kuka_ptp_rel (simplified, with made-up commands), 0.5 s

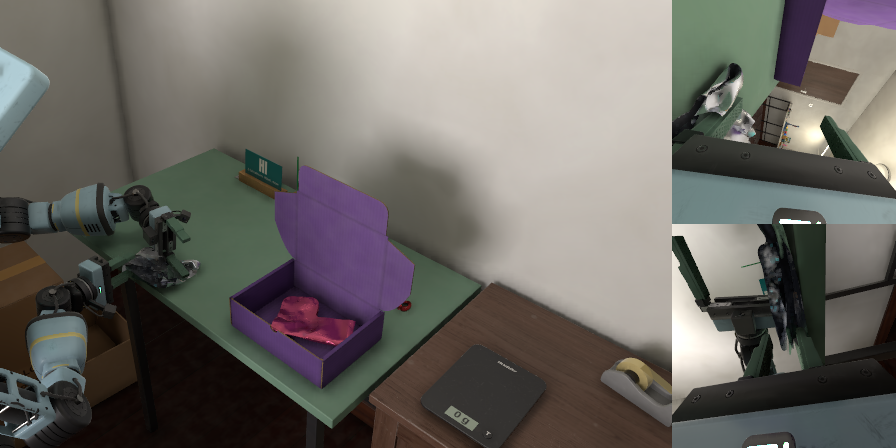R joints 62 -5 -83 85 -51 -57 -7, 482 205 29, 88 46 -6, -5 -4 -100, 34. L joints 63 31 -30 79 -66 62 14, 594 131 71, 20 -96 -19, 4 -19 98, 109. Torso joints 374. Base. Camera 279 -1079 1000, 42 71 -56, 87 -48 5

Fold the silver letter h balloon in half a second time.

R: PTP_REL {A1 -7.07, A2 4.19, A3 -3.32, A4 7.88, A5 -9.75, A6 -7.37, A7 1.14}
R: GRIP(69.6)
L: PTP_REL {A1 -0.71, A2 0.47, A3 0.08, A4 1.30, A5 -0.04, A6 -0.47, A7 0.43}
L: GRIP(109.8)
